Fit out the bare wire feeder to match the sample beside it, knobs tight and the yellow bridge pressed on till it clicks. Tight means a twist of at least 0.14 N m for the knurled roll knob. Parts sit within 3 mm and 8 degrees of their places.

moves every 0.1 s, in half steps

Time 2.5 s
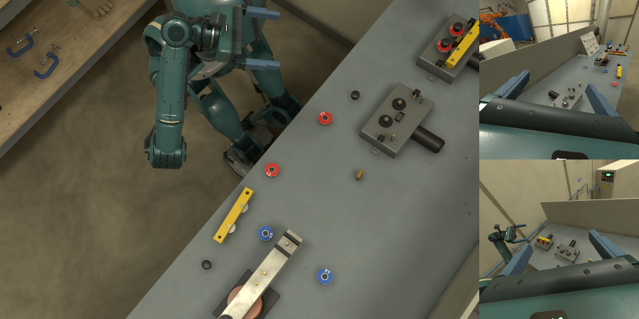C568 R501722404596529500498507400110e433765360 L589766471503516401406534502110e561827534

B519533515
B517530514
B515526512
B513521510
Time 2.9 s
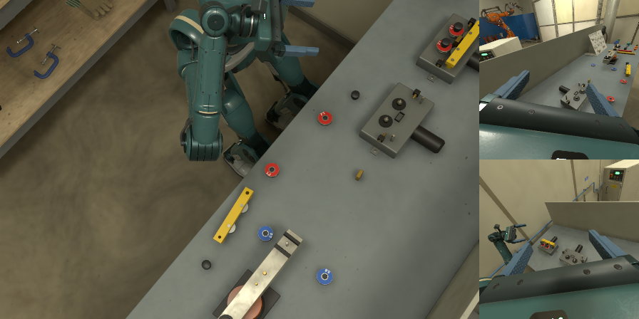C568 R520721411596529504503507400110e453765364 L605766482507516401406534498110e573827543

B510517508
B506511505
B503505502
hold
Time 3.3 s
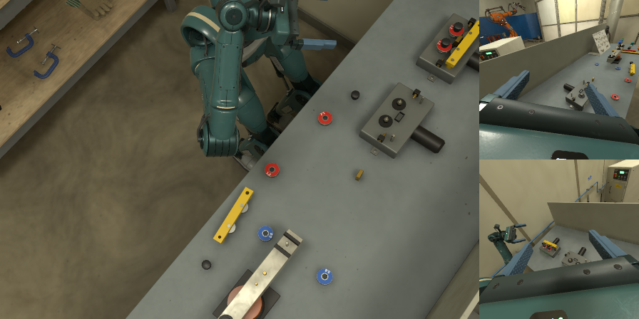C568 R527721414596529506504507400110e461765365 L611766487509515402406534497110e578827547

hold
hold
hold
hold
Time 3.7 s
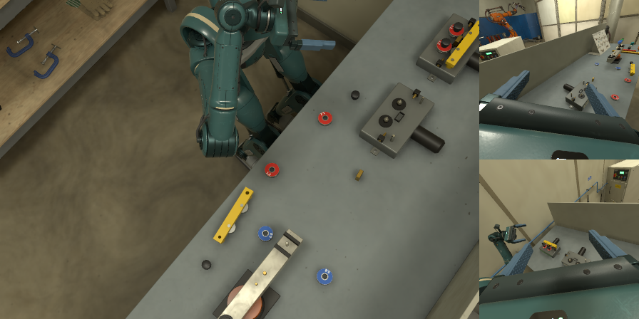C568 R527721414596529506504507400110e461765365 L610766486509516402406534497110e578827546

hold
E496500
E478501
E454502
E438502
